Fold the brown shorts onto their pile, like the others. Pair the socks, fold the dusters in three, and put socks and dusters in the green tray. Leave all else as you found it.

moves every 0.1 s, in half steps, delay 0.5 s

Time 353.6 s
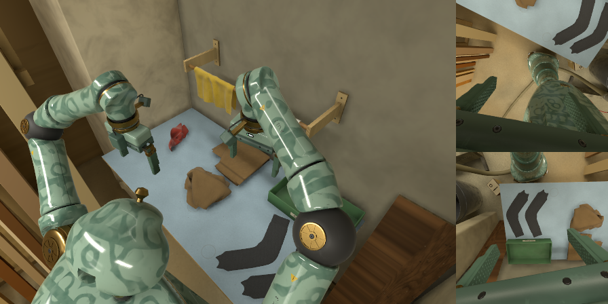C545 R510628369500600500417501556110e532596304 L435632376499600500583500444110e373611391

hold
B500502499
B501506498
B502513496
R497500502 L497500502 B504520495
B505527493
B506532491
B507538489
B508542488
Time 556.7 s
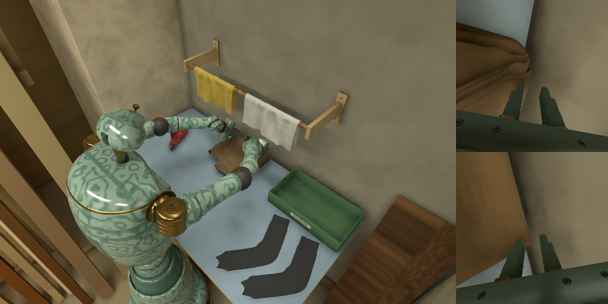C545 R543766523540570559551430550026e505706423 L507766560560570539551430550026e408712513

hold
hold
R485496484499500498504 L483496485500500500503
R467492465500500500510 L464492467500500500509
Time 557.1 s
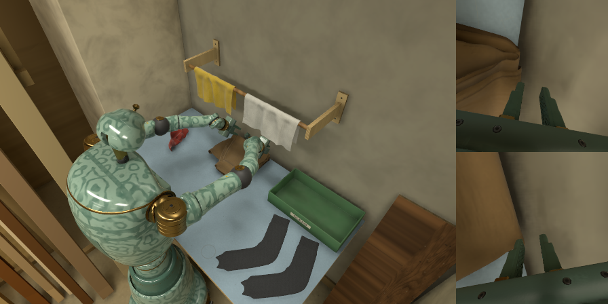C545 R544763524541569560550428549026e505705424 L509763561560569540550428549026e410710512

R449488446 L443490451498500501500
R439486436498500501506 L431488440498500501507
R435486432 L427486438498500501500
R439486433497500502507 L428486442497500502506
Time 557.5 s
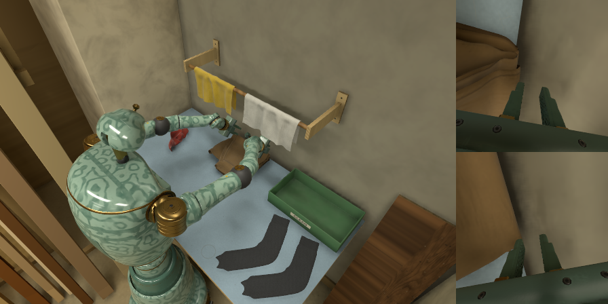C545 R544763524541569560550428549027e506704422 L508763560560569540550428549029e408710514

R443488438 L429488449
R445488441497500502504 L432488457497502502505
R451488445491494502500 L436488461499508508500
R453488448484486500505 L436488464500514516504
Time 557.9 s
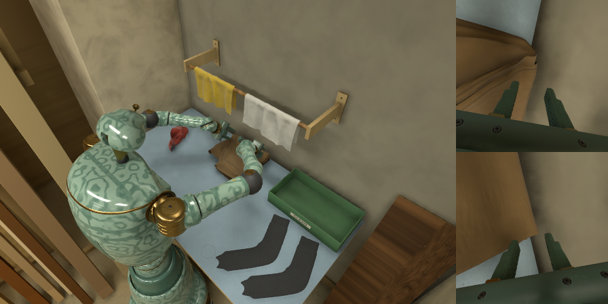C545 R534760513541569559550429549042e514699413 L497761550560569540550428549042e395707523

R454488449479480499500e506458482 L434490468502518522500
R456490451476478499504 L434488471504520525504
R459490451475478497500 L430488474504522525500
R460488453475476497504 L429488475503524526504
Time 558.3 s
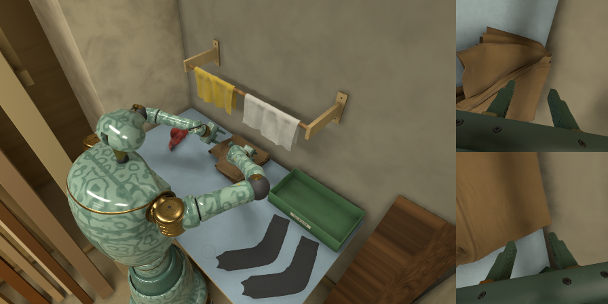C545 R522758499540571558551430551053e520694403 L482758540559571538552430549053e381704529

R460488453475476497500 L429488478503524526500
R464488455475478497504 L431488481503524526505
R465488456475478497500 L432488485503524526500
R466488458472476497505 L430488489504524527504
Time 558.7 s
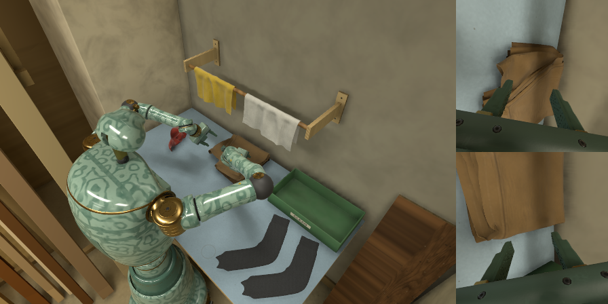C545 R512755488532580551539439569062e521685397 L467755533552579532570439538061e369696533

R467486462475476497500 L434486494504522525500
R470486462475476497504 L438486499504522525504
R471486464475476497500 L441486506504524525500
R474486467475478497504 L443486512503524526505
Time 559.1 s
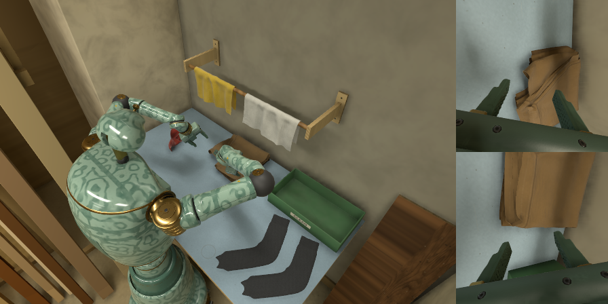C545 R505753478527587541525452584070e521677395 L452753529542587525585453523070e361689533

R473484473479476499500 L447486517502526524500
R474482474481474502505 L453486522499526518505
R476482476484472505500 L455486523497528515500
R477480477487470506505 L453486525496530514504
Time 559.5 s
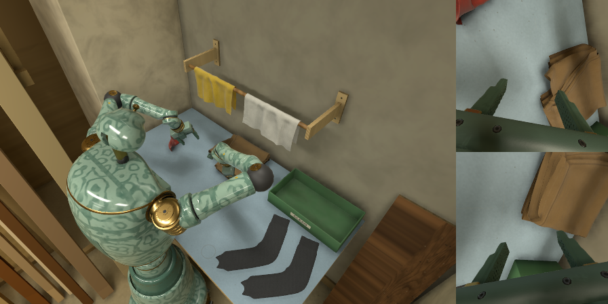C545 R499751471523592531510466594079e520672395 L440750528532592523594466508078e355685533

R477480477487470506500 L454484526496530514500
R477478477487470506505 L454484526494530515505
R478478479488470507500 L452486526494530515500
R479476481488470507505 L450486527496530514505
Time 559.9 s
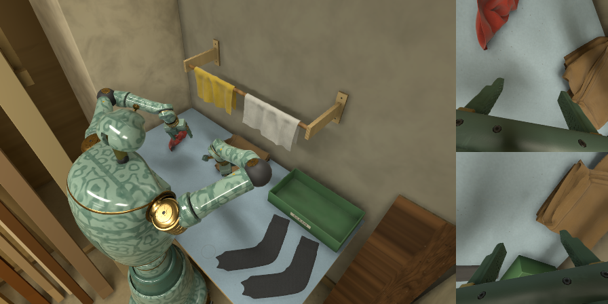C545 R494747465519596521492481598088e518666396 L430748532522596518597480489088e348681532

R481476482487470506500 L450484530496530514500
R482476484487470506505 L450484530496530514505
R483474485488470507500 L450484530494530515500e484488492
R486474486488470507500 L451484529494530515503e487486493
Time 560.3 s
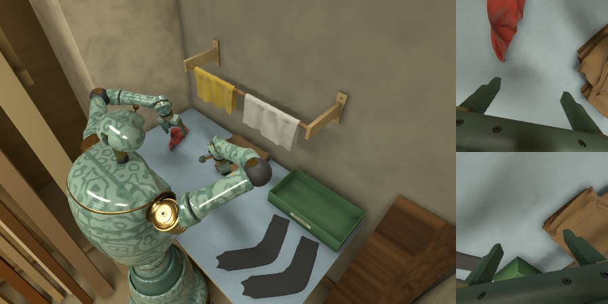C545 R489742459510599514468490594098e517662393 L419744538514599509593490466097e339679530

R488480489489476506500 L459488522496524511500e489484493
R491486492491482505500 L470492517498518507500e492482493
R495490497 L483494511
L494498505500502503500
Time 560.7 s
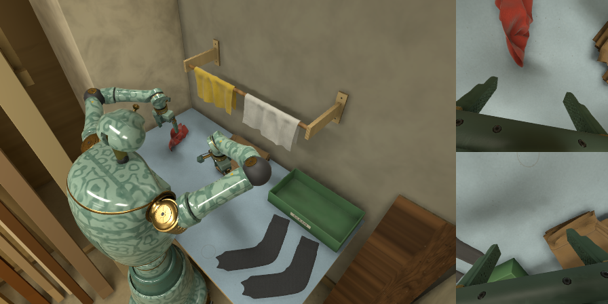C545 R485738456504600507450496587108e517660392 L409741544507600504586496448107e335678528

hold
hold
L500498497
hold
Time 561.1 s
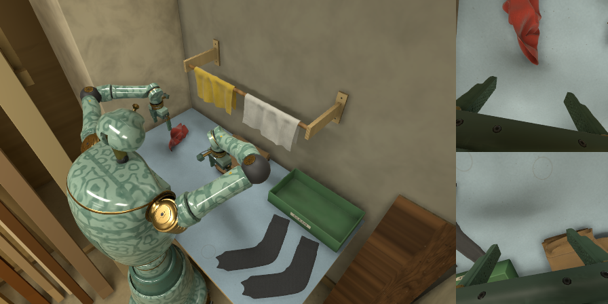C545 R483734454500600500437500577108e515658392 L401739549501600500576499435110e332674526

B500499500
B498494500
B496487501
B494480502
B491474502
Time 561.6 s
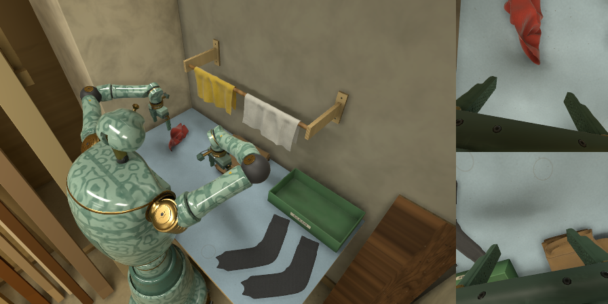C545 R483734454500600500437500577108e515658392 L401739549500600500576500435110e333674527

B489469502
R500500497 B488464503
B486459503
B484454503
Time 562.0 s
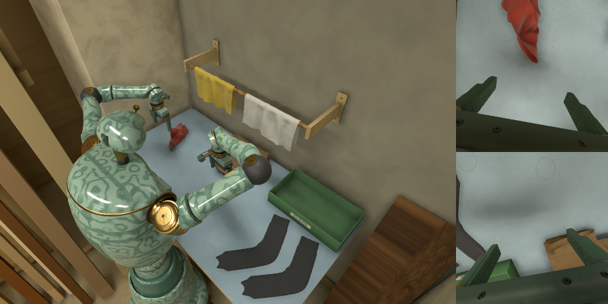C545 R485734450500600500437500577108e518658388 L403739545500600500576500435110e335674522

B483451503
B483449504
B483448504
B482447504
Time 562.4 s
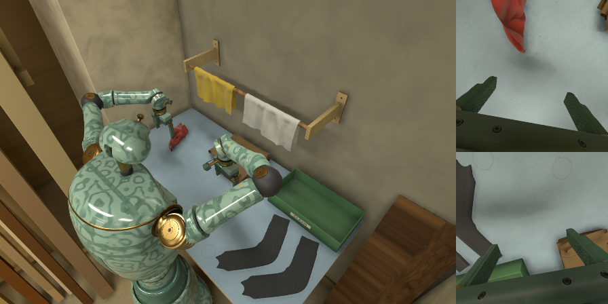C545 R492734437500600500436500577108e525658375 L409739531500600500577500436110e341674507

B482446504
B482447504
B483450503
B484452503
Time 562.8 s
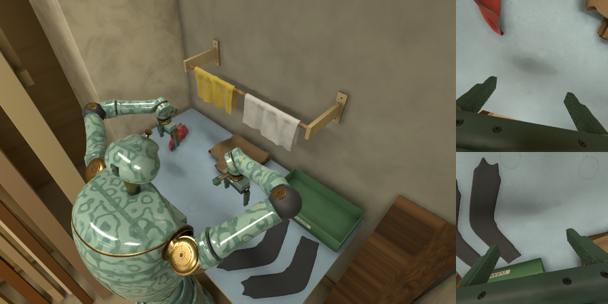C545 R503734418500600500435500576108e536658357 L419739511500600500577500437110e351674487

B485456503
B487460503
B488466503
B490471503
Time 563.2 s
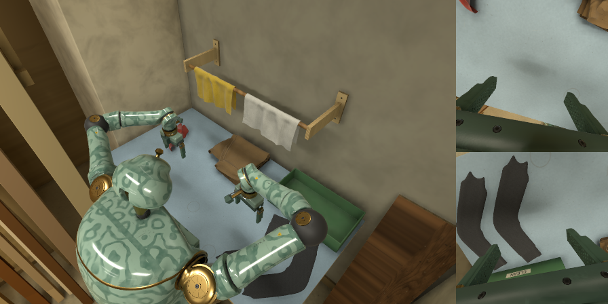C545 R513734400499600500434499576108e545658342 L428739492500600500578500438110e359674471

B492477502
B494483501
B496489500
hold
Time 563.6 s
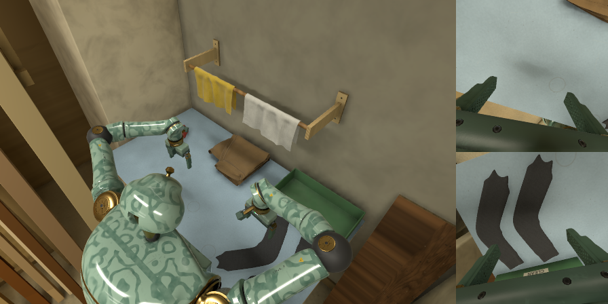C545 R522734384499600500434499575108e556658325 L436739475500600500579500438110e368674453

hold
hold
hold
hold
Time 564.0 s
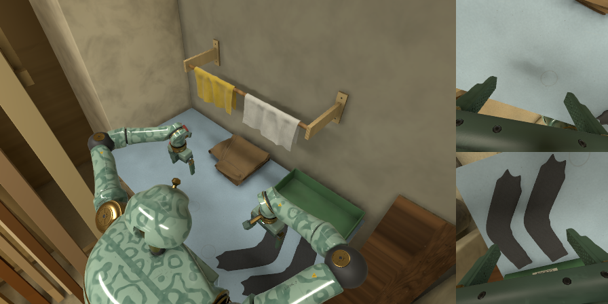C545 R527734376499600500433499575108e562658316 L441739467500600500579500439110e373674442

hold
hold
R500500500 L500500497
R508502501 L509502483500502500500
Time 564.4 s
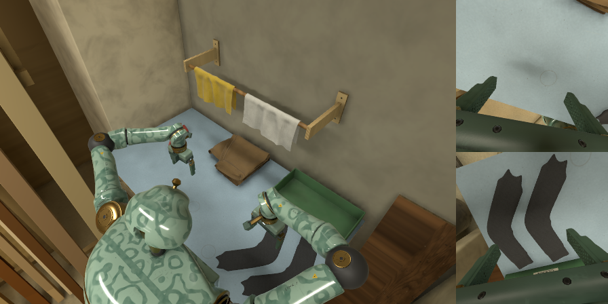C545 R526734376500600500433500575108e562658316 L440739467500600500579500439110e373674442

R519506505502500499495 L520504464500504500493
R529510508503498498500 L532508444500506500500
R536512510502498496495 L538510429500506500489
R537514511502498496500 L541514424500506500500
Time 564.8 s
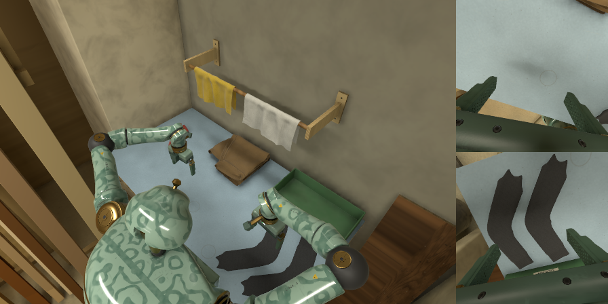C545 R527734376500600500433500575108e562658316 L441739467500600500579500439110e373674442

R537516511503498498495 L543514425499508498495
R537518511505498496500 L544514424499508498500
R537518511505500496496 L544514424499508498496
R534518511503500495500 L543516422500508500500
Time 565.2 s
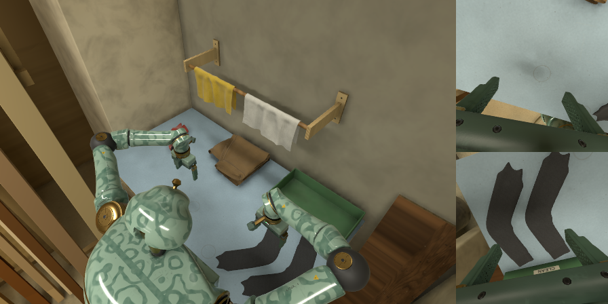C545 R532736378501600501433500574099e563659315 L447741456500600500577500436099e376674443

R534518511502498496495 L543518425499508498495
R533520512503498498500 L544518427499506498500e563498509
R533520512503498498496 L544518427499506498496e571498505
R532522511503498495500 L545518425499508498500e578502502
